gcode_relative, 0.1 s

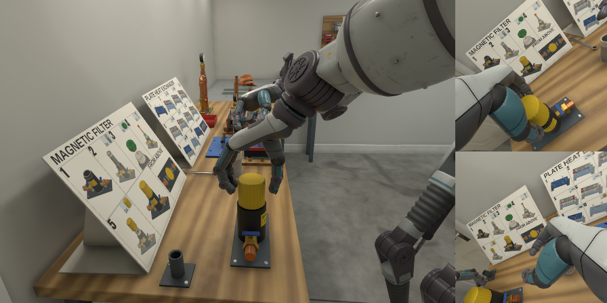R 625 -206 201, 47 73 -51, 77 -62 -18, 20, tips 21 30 153, 23 85 155, 9 54 93. L 703 35 146, 0 2 -100, -87 49 1, 69, tips 22 -13 153, 29 -103 155, 6 -103 155. Base. Camera 900 555 457, -25 -89 -39, -96 28 -3

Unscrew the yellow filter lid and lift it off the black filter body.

T2 G91 G1 X-0.8 Y0.0 Z0.5 A0.2 B0.1 C-3.3 S69.2
